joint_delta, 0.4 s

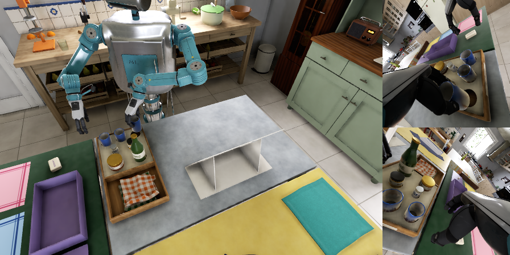R joints 32 39 -24 118 36 -86 26, 489 -239 167, 0 0 -100, 98 20 0, 68, tips 16 5 125, 21 88 126, 4 88 126. L joints 86 21 -102 115 38 -72 82, 428 -9 143, -1 0 -100, -92 40 1, 45, tips 16 -14 124, 22 -74 125, 5 -73 125. Torso joints 349. Base. Camera 1211 285 928, -69 1 -73, 0 100 2

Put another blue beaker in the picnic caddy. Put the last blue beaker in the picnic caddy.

R492531537481521511494501t500500500i500500500m500500500 L474463489460472507511485t501471493i499518495m500511497 B500500500
